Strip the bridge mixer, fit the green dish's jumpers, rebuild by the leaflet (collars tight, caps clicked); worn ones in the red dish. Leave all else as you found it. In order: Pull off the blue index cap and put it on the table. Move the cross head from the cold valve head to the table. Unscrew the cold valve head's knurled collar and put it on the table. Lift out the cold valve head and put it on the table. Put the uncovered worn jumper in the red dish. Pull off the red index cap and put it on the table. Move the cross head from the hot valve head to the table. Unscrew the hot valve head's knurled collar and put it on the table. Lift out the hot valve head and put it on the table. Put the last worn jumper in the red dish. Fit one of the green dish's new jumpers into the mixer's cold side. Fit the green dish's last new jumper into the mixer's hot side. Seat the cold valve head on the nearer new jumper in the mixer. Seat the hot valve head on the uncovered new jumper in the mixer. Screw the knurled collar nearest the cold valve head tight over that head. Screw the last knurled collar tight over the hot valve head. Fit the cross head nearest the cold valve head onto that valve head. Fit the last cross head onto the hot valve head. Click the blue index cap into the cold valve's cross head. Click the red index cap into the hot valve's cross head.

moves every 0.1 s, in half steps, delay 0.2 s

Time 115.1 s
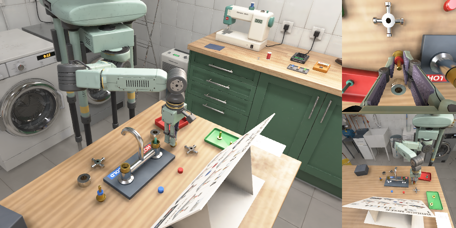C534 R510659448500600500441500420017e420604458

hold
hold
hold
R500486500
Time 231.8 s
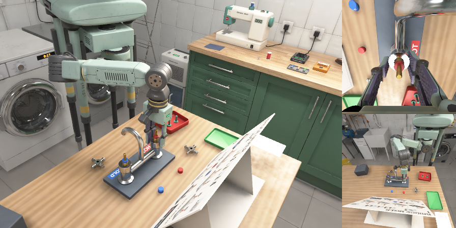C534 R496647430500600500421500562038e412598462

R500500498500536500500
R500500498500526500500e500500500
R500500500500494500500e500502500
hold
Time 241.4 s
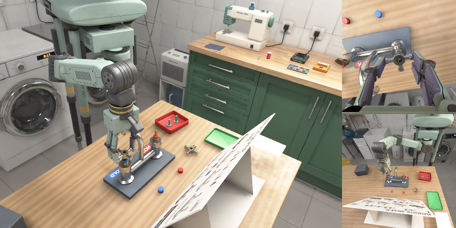C534 R472634400500600500427500432057e412599462

R500510500
R500510500
R500508500
R500504500500500500512
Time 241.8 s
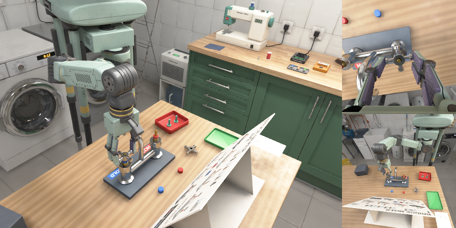C534 R472636400500600500426500432057e411600462

hold
hold
hold
hold
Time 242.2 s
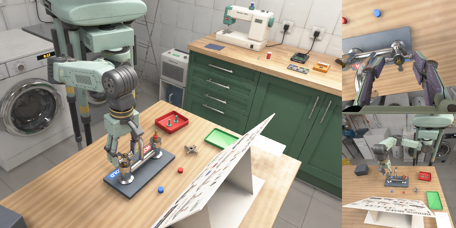C534 R472637400500600500426500432066e411600462

hold
R500484500
R500462502
R506436507
R516424513
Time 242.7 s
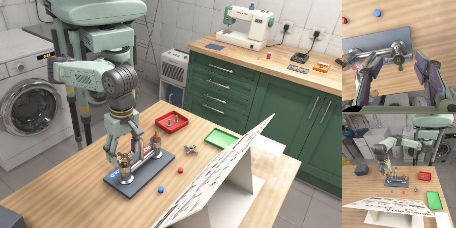C534 R472636400500600500426500432069e411600462

R538438527
R558464541
R576488555
R584502561
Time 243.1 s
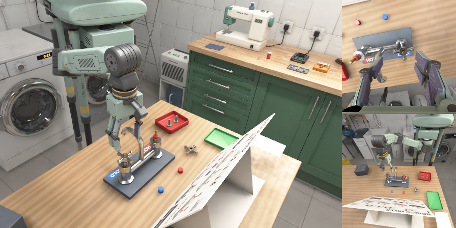C534 R476622403500600500426500432069e416593463

R589512564
R586526563
R579546558
R571564552501500498500
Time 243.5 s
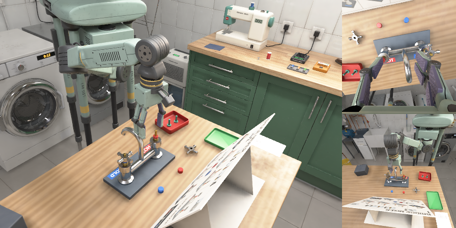C534 R493621416499600500426499432069e422590463

R568574549
R568576549
R564574548
R563574546
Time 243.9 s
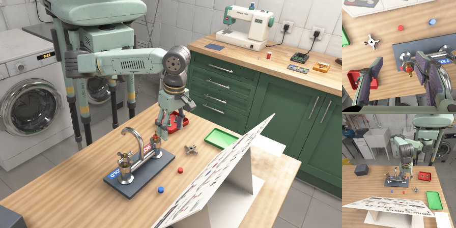C534 R509634428500600500426500432069e428594460

R555564538
R546552534500500498500
R531538523
R518522514
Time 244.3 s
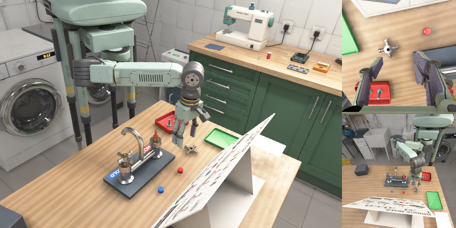C534 R523649438499600500426500432069e435599457

R508510506
hold
hold
R500512500
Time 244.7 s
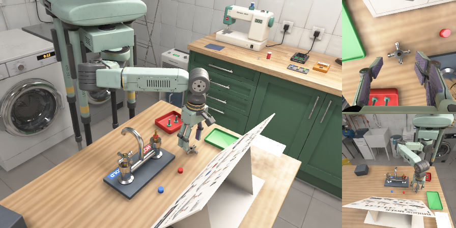C534 R527655442500600500426500433069e438601456

R502526500
R502532500
R500530500500502500500
R498522500
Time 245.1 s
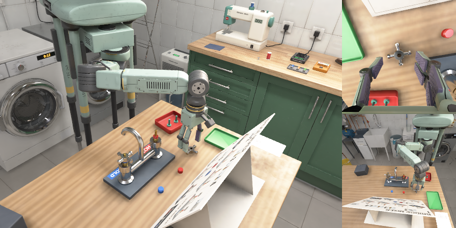C534 R527658442500600500426500433069e438602455

R500514500
hold
hold
R500500500500500500479
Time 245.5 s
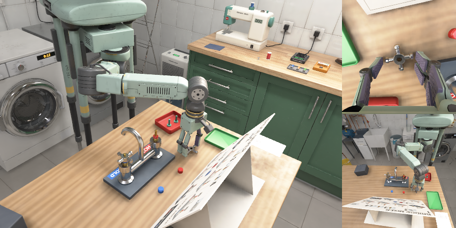C534 R527663442500600500426500433069e438605454

hold
hold
hold
hold
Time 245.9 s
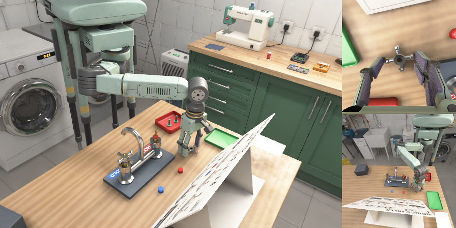C534 R528663442500600500426500433065e438605454

hold
hold
hold
hold
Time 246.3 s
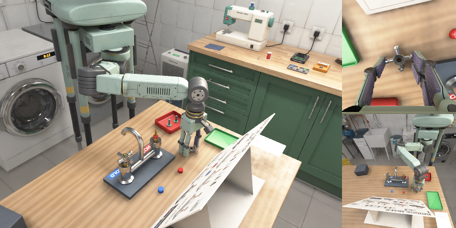C534 R528663442500600500426500433057e438605454

hold
R498486499
R493468498
R478444493
R460426488
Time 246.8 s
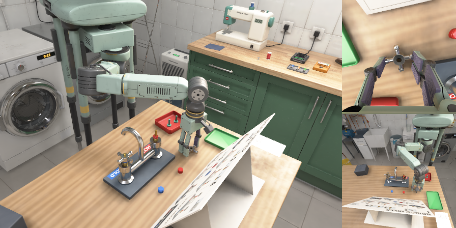C534 R527662441500600500426500433057e438604455

R448416484
R444418483e463472516
R444418483500498502500e465476515
R442420482e468474519
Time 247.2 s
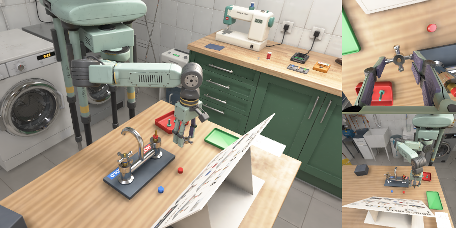C534 R520648439501600500426500433057e432598457

R439434480e464476520
R437452479
R437476481
R442494482
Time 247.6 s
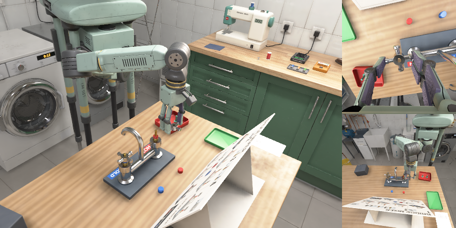C534 R506630434500600500426500433057e421592462

R457504486
R473504490500498500500
R489502497
hold
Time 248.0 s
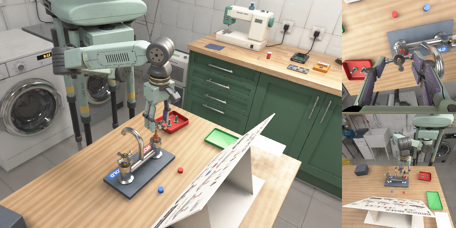C534 R495628431500600500426500433057e415592464

hold
hold
R500502500
R500504500
R500508500
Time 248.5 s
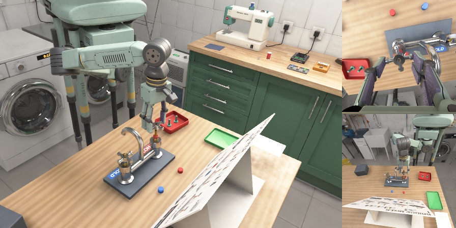C534 R494628431500600500427500432057e414593464

R500510500
R500510500
R500510500
R500510500
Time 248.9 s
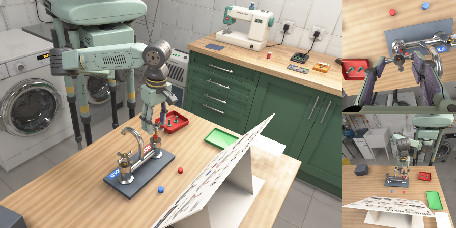C534 R494630431500600500427500432057e413594464

R500510500
R500512500
R500512500
R500510500
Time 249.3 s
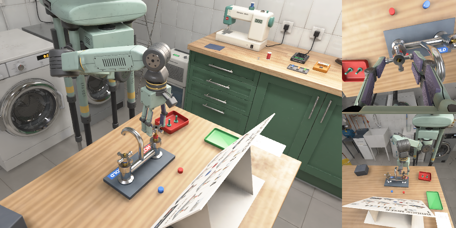C534 R494632431500600500427500432057e413594464

R500510500
R500510500
R500510500
R500510500
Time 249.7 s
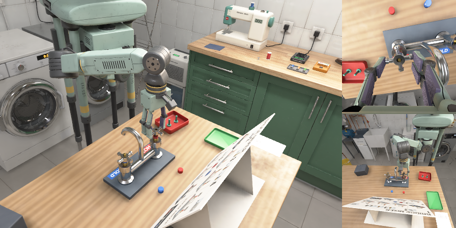C534 R494635431500600500427500432057e412596463

R500508500
R500506500
R500504500500500500512
hold
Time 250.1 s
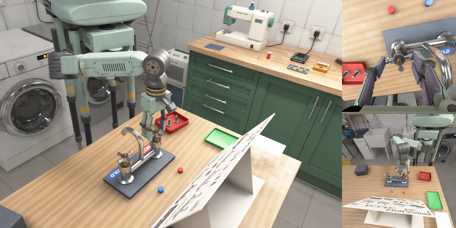C534 R494637431500600500427500432057e412597463

hold
hold
hold
hold
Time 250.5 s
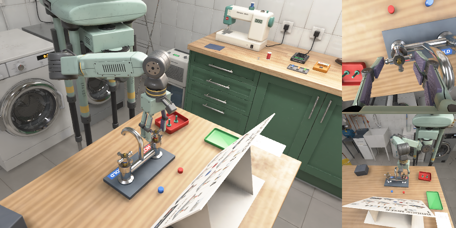C534 R494637431500600500427500432068e412597463

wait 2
R500484500
R501464498500500500463
R503442489
R504430474500498502500
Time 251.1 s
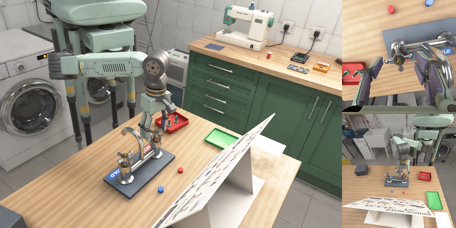C534 R494636431500600500427500432069e412596463

R508440450500494502500
R512468433500492500500
R514512424500492500500
R513550422500492500500
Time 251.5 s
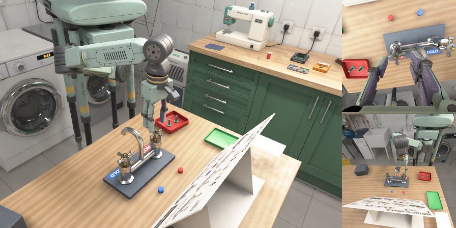C534 R495623425500600500428500430044e419591463

R511576431498492500500
R509586438498492500500
R509592440498490500500
R508588444498490500500
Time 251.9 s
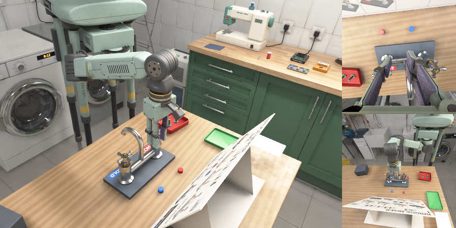C534 R498631409500600501433501426032e427597459

R508578450498492499500
R506562459498492499500
R505542472498494500500
R502526483498494500500
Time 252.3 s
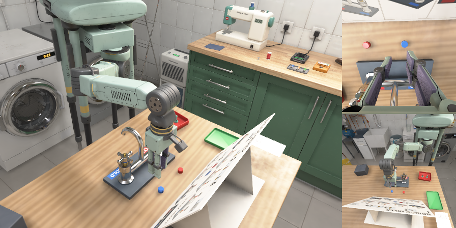C534 R500649397500600501438501422032e432606454

R502514491
hold
hold
hold
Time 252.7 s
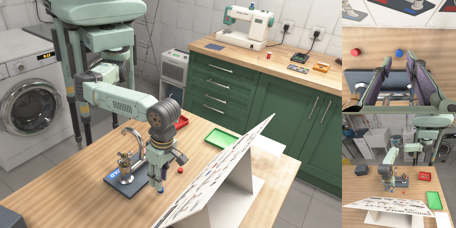C534 R500656393500600500441500419032e435610453

R500510500
R500522500
R500530500
R500528500
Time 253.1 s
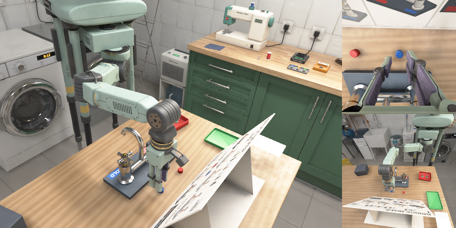C534 R501657393500600500441500419032e435610453

R500520500
R500512498
hold
hold
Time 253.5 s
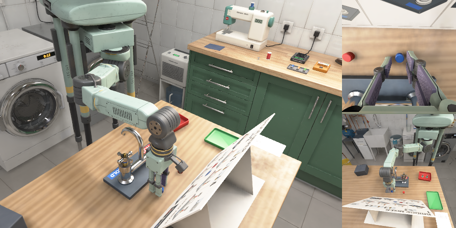C534 R501662393500600500441500419032e434613452

R500500500500500500484
hold
hold
hold
hold
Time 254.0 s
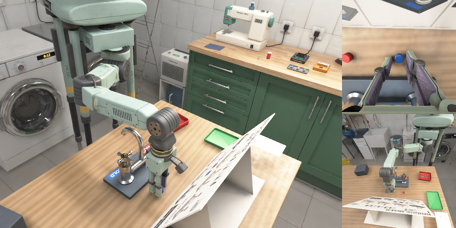C534 R500663393500600500441500419027e434613452

hold
hold
R500500500500500500497
R500500500500500500497
R500500500500500500497
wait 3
R498486500
R494470501
R485446506
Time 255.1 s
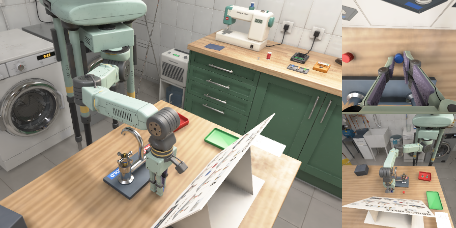C534 R500663393500600500441500419019e434613452

R475426508
R467416508
R461414510
R459416510
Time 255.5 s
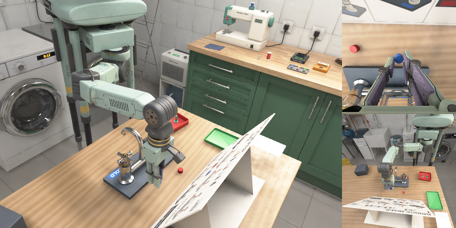C534 R497652394500600500441500419019e432608454

R455418511
R446440516
R434458517
R434480515
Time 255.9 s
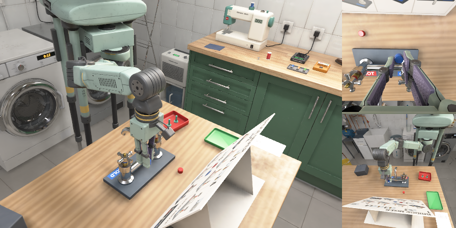C534 R489634396500600500441500419019e428599458

R444492514
R459500510
R475502506
R488502503
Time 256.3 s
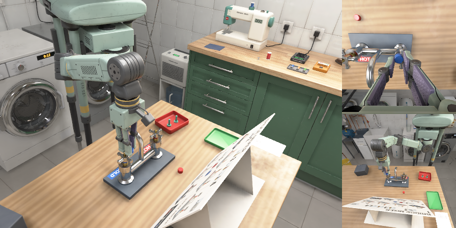C534 R475628399500600500441500419019e416596462

hold
hold
R500500500500502500493
hold
